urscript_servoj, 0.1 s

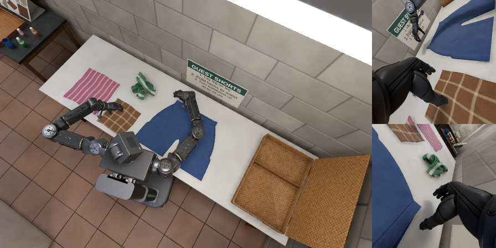R joints 72 26 -72 60 93 -59 -54, 654 -105 121, 16 -5 -99, 25 97 0, 71, tips 13 -3 105, 18 81 106, 3 81 105, -10 81 102, -23 82 89. L joints 115 97 -117 131 99 -55 -22, 372 292 186, 0 0 -100, -60 80 0, 68, tips 13 1 104, 17 -79 107, 3 -80 105, -10 -81 102, -23 -80 90. Torso joints 725. Base. Camera -55 -340 1583, 33 8 -94, 30 -95 3
servoj([1.2581, 0.4584, -1.2490, 1.0466, 1.6236, -1.0266, -0.9377]) # right
rq_move(31) # right
set_thumb([0.013, -0.003, 0.105]) # right
set_index([0.018, 0.081, 0.106]) # right
set_middle([0.003, 0.081, 0.105]) # right
set_ring([-0.010, 0.081, 0.102]) # right
set_little([-0.023, 0.082, 0.089]) # right
servoj([2.0007, 1.6910, -2.0492, 2.2863, 1.7245, -0.9564, -0.3926]) # left
rq_move(39) # left
set_thumb([0.013, 0.001, 0.104]) # left
set_index([0.017, -0.079, 0.107]) # left
set_middle([0.003, -0.080, 0.105]) # left
set_ring([-0.010, -0.081, 0.102]) # left
set_little([-0.023, -0.080, 0.090]) # left
set_torso([0.725])
set_base([0.000, 0.000, 0.0000])

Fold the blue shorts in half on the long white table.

rq_move(46) # right
set_thumb([0.013, -0.003, 0.104]) # right
set_index([0.018, 0.080, 0.106]) # right
set_middle([0.003, 0.079, 0.105]) # right
set_ring([-0.010, 0.079, 0.102]) # right
set_little([-0.023, 0.081, 0.090]) # right
servoj([1.9649, 1.6325, -2.0738, 2.3332, 1.7635, -0.9202, -0.4973]) # left
rq_move(60) # left
set_thumb([0.013, -0.007, 0.105]) # left
set_index([0.017, -0.083, 0.105]) # left
set_middle([0.003, -0.079, 0.105]) # left
set_ring([-0.010, -0.079, 0.102]) # left
set_little([-0.024, -0.081, 0.090]) # left
